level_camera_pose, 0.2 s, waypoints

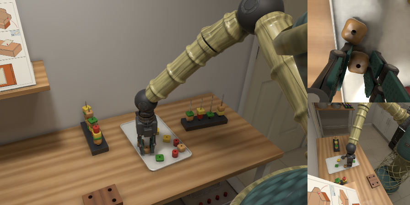R -24 779 840, 0 100 1, 99 0 16, 30. Base. Camera 814, 0 55 83, 100 -1 0
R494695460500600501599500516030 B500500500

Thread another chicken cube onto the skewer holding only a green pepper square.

R494694460500600501599500516029
